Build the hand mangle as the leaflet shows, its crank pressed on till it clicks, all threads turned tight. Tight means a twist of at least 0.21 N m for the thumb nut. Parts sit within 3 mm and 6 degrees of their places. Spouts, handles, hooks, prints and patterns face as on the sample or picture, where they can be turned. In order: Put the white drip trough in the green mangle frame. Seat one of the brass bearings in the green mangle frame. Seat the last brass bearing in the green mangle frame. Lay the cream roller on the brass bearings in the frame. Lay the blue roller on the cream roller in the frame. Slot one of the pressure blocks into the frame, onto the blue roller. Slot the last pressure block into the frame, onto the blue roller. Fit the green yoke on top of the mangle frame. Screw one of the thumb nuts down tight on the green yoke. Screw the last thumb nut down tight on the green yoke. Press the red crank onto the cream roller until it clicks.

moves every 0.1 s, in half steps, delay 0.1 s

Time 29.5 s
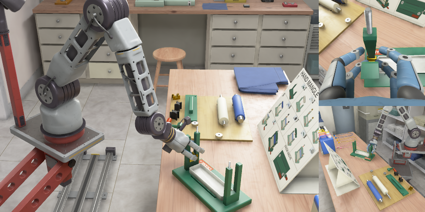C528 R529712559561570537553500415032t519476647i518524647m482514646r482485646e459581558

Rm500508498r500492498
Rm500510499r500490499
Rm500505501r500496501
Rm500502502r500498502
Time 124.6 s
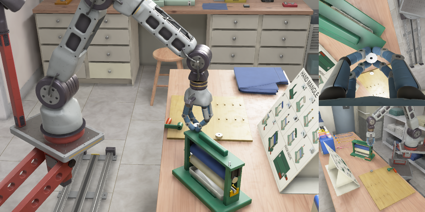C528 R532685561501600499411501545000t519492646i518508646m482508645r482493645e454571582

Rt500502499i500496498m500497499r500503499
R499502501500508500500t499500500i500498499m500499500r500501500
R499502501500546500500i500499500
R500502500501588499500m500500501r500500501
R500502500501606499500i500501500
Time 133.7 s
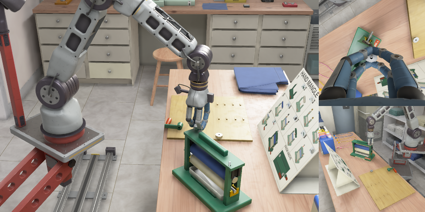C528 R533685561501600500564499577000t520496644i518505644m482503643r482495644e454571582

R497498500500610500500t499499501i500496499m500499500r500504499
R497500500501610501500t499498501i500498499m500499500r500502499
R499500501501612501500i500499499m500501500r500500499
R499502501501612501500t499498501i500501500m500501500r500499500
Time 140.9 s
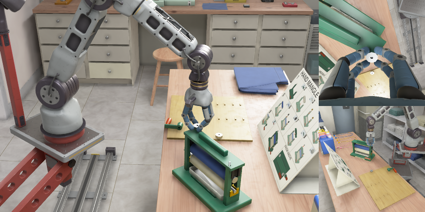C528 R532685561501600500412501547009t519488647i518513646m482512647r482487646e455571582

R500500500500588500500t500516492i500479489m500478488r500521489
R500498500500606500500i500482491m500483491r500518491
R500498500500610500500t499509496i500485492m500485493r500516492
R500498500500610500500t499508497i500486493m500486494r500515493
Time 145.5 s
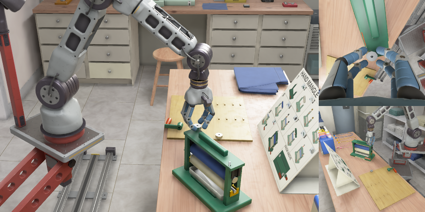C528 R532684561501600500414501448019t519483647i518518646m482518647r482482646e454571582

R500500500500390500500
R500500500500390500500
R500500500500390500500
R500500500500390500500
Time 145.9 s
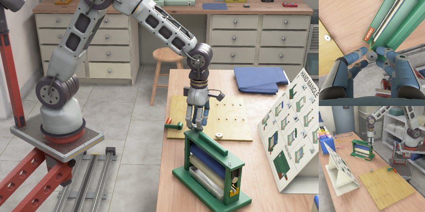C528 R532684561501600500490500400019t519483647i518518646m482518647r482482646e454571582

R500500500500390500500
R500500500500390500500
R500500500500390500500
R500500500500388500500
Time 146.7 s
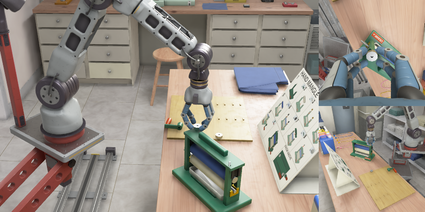C528 R532684561501600500600499499019t519483647i518518646m482518647r482482646e454571582

R500500500500390500500
R500500500500390500500
R500500500500390500500
R500500500500390500500
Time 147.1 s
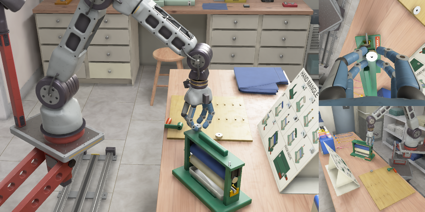C528 R532684561501600500576499565019t519483647i518518646m482518647r482482646e454571582

R500500500500390500500
R500502500500388500500
R500502500500388500500
R500500500500390500500
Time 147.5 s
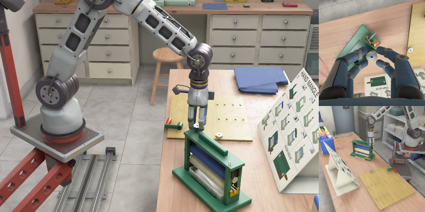C528 R532684561501600500502500600019t519483647i518518646m482518647r482482646e454571582

R500498500499390499500
R500500500499390499500
R500500500500390500500
R500500500500398500500
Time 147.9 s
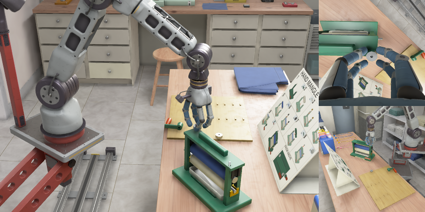C528 R532684561501600500428501569019t519483647i518518646m482518647r482482646e454571582

R500500500500436500500
R500500500500476500500
hold
hold
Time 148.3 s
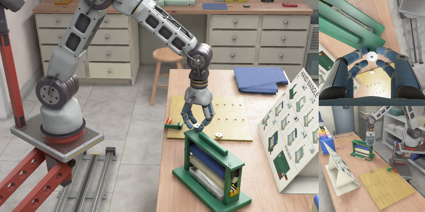C528 R532684561501600500411501546019t519483647i518518646m482518647r482482646e454571582

R500504500t500503499i500499500m500497499r500501500
R500508500t500506499i500495500m500494499r500504500
R500508500t500506500m500495500
R500506500t500504500i500495500m500496500r500505500
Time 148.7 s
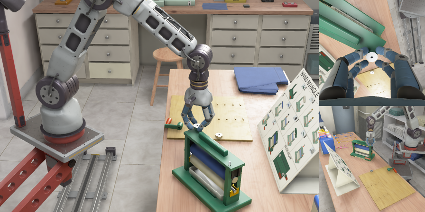C528 R532685561501600500411501546011t519488646i518515647m482514646r482485646e454571582

Ri500496500m500497500r500505500
R500500500500508500500t500503498i500495498m500495498r500505498
R500500500500546500500t500510496i500486494m500486494r500513494
R500500500500586500500i500488494m500487494
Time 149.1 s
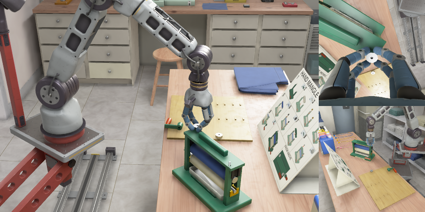C528 R532685561501600500419501558002t519491645i518509645m482510645r482491645e455571582

R500500500500606500500t500509496i500488494m500486493r500512494
R500498500500610500500t500510496i500486494m500486494r500513494
R500498500500610500500m500486494
R500498500500610500500t499508496i500487494m500486494r500514494
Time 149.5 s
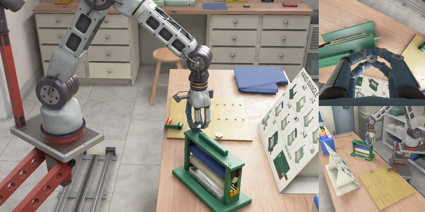C528 R532686561501600500486500599000t519496644i518505644m482505644r482494644e455571582

R500498500500612500500t499506497i500489495m500488495r500512495
R500498500500612500500t499503499i500492497m500492497r500508497
R500498500500610500500t499501499i500496498m500495498r500505498
R499498499500610500500t499499500i500498499m500497499r500503499
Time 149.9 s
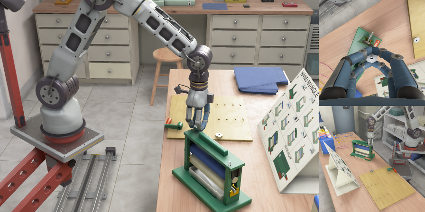C528 R532686561501600499564500577000t519495645i518505645m482506645r482493645e455571582

R499500499500610500500t499499501i500499500m500499500r500502500
R499500499500610500500t499498501i500500501m500499500r500501500
R500500500501610499500i500501500m500500501r500499500
R499500501501612499500t499498500i500501500r500499500
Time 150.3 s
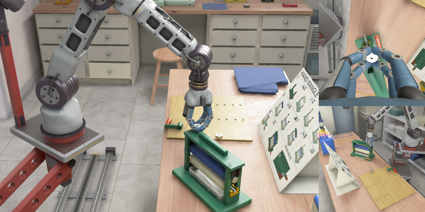C528 R532685561501600500600499495000t519493645i518507645m482507646r482492645e455571582

R499500501501612501500m500501500
R500500500501610501500t500498501i500501501r500499501
R500502500500610500500i500501501
R500500500500610500500
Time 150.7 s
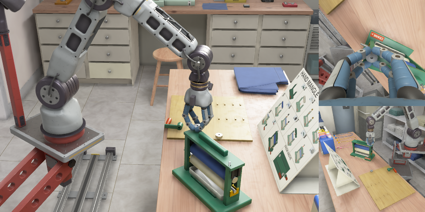C528 R532685561501600500564499423000t519491646i518508646m482508646r482492646e455571582

R500500500500610500500r500499500
R500502500500612500500i500501500m500501500
R500502500500612500500r500499500
R500500500500610500500
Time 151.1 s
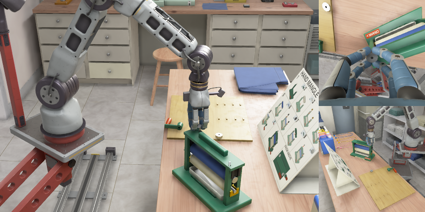C528 R532686561501600500496500400001t519491646i518508646m482508645r482492645e455571582

R500500500500610500500m500501501
R500500500500610500500
R500500500500610500500t499499500
R500500500500610500500r500499501
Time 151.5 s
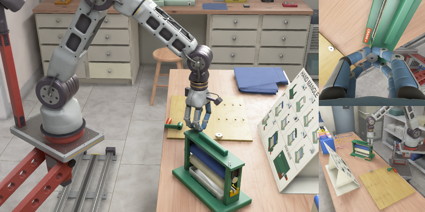C528 R532685561501600500424501435001t519491646i518508646m482509646r482491646e455571582

R499502501500610500500
R499502501500604500500
R500500500500566500500
Ri500502501
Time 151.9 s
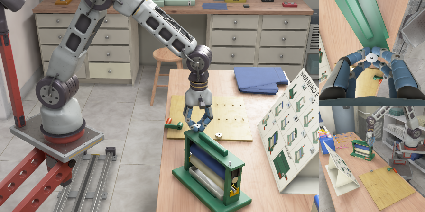C528 R532685561501600500400501498002t518490646i518508646m482509646r482491646e454571582

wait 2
Rm500501500r500499500
Rt500496500i500505500m500504500r500496500
Rt500493500i500508500m500507500r500493500
Rt500493500i500509500m500508500r500492500
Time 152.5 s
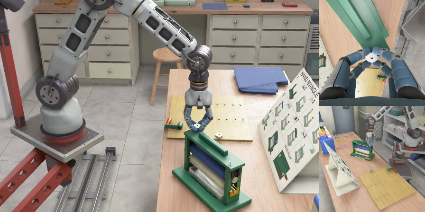C528 R532686561501600500400501499009t518487646i518512646m482512646r482488646e455571582

Rt500495500
hold
R500496500
R500490500
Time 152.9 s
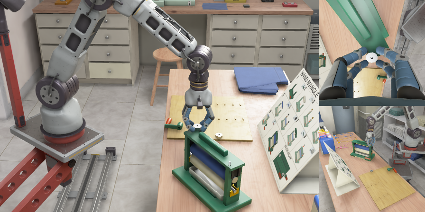C528 R532685561501600500400501499020t518482646i518518646m482518646r482482646e454571582

R500490500500476500500
R500494500500432500500
R500498500500400500500
R500500500500390500500
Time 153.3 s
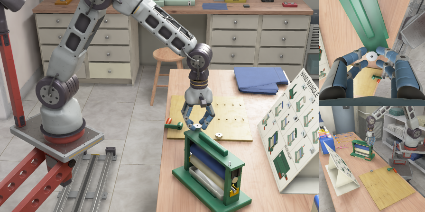C528 R532684561501600500410501457020t518482646i518518646m482518646r482482646e454571582

R500500500500390500500
R500500500500390500500
R500500500500390500500
R500500500500390500500
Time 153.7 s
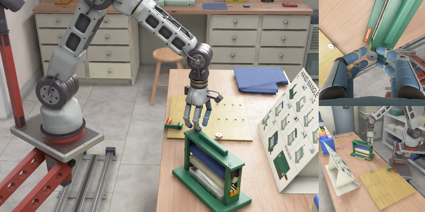C528 R532684561501600500461500408020t518482646i518518646m482518646r482482646e454571582

R500500500499390499500
R500500500499390499500
R500500500500390500500
R500500500501390501500
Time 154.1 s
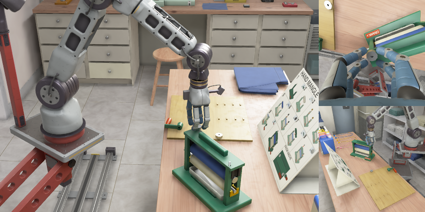C528 R532684561501600500541499409020t518482646i518518646m482518646r482482646e454571582

R500500500500390500500
R500500500500390500500
R500500500500388500500
R500502500500388500500
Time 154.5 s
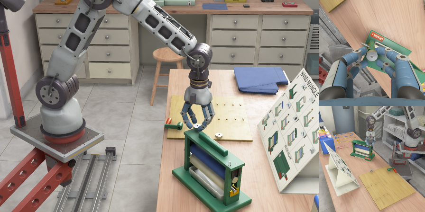C528 R532684561501600500595499469020t518482646i518518646m482518646r482482646e454571582

R500500500500390500500
R500500500500390500500
R500500500500390500500
R500500500500390500500
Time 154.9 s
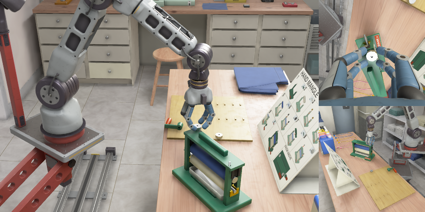C528 R532684561501600500587499549020t518482646i518518646m482518646r482482646e454571582

R500500500500390500500
R500500500500390500500
R500500500500390500500
R500500500499390499500
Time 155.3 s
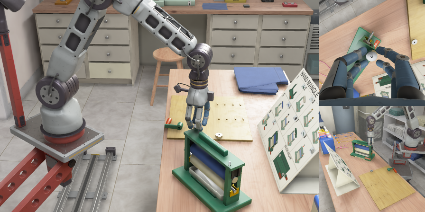C528 R532684561501600500513500599020t518482646i518518646m482518646r482482646e454571582

R500500500499390499500
R500500500500390500500
R500500500500390500500
R500500500500390500500
